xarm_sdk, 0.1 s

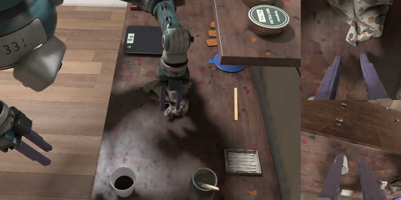R 283 -79 165, 21 31 -93, -82 57 0, 26. L 325 284 82, 4 -8 -100, 57 82 -4, 34. Camera 724 -142 790, -49 43 -76, 67 75 -1
right.set_servo_cartesian([282.7, -78.6, 165.0, 179.8, 22.2, -125.0])
right.set_gripper_position(279)
left.set_servo_cartesian([324.5, 283.8, 82.2, -177.7, 4.4, 145.6])
left.set_gripper_position(358)

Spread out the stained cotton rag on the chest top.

right.set_servo_cartesian([282.9, -78.6, 165.1, 179.8, 22.2, -125.0])
left.set_servo_cartesian([314.1, 289.6, 68.1, -179.7, 0.6, 132.1])
